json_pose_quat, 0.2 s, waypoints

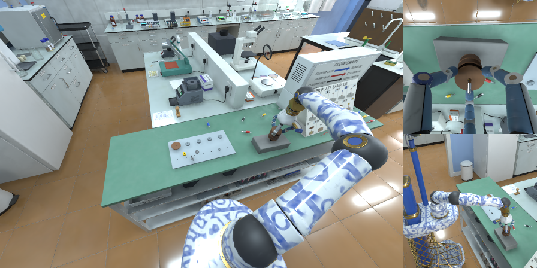R 545 -339 139, 15 1 -99, 34 94 6, 51, tips 0 -34 146, 29 17 146, -30 17 147. Base. Camera 19 143 731, 67 -7 -74, -10 -99 0
{"arm": {"position": [0.545, -0.339, 0.139], "rotation": [0.075, 0.172, 0.982, 0.019], "gripper": 0.051, "thumb": [0.000, -0.034, 0.146], "index": [0.029, 0.017, 0.146], "middle": [-0.030, 0.017, 0.147]}, "base": [0.000, 0.000, 0.000]}

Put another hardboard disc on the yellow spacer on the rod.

{"arm": {"gripper": 0.036, "thumb": [0.000, -0.027, 0.144], "index": [0.021, 0.011, 0.143], "middle": [-0.019, 0.012, 0.143]}}
